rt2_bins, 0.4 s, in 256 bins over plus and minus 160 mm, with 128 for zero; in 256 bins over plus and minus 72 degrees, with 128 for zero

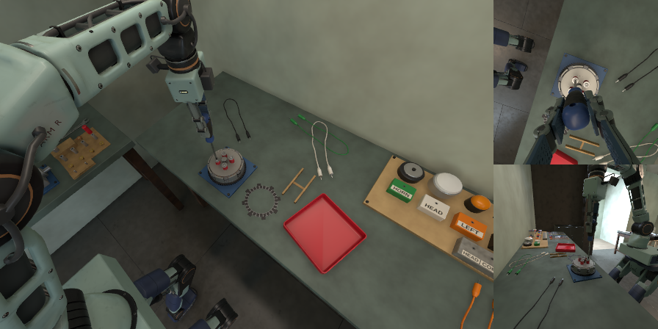R 521 131 249, -1 1 -100, 80 60 0, 31. Base. Camera 316 -253 689, 35 41 -84, 66 -75 -9

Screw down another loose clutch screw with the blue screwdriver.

0 127 128 127 128 128 45 213 128 128 128
